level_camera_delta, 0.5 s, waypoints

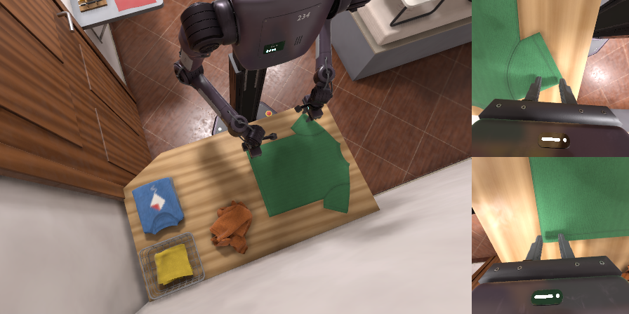R 83 1126 337, 0 100 0, 31 0 -95, 32. L 357 1127 516, 0 100 0, -31 0 95, 36. Base. Camera 1159, 1 96 26, 100 -1 0

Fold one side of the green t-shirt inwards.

R502517497 L501517497500500500500 B500500500
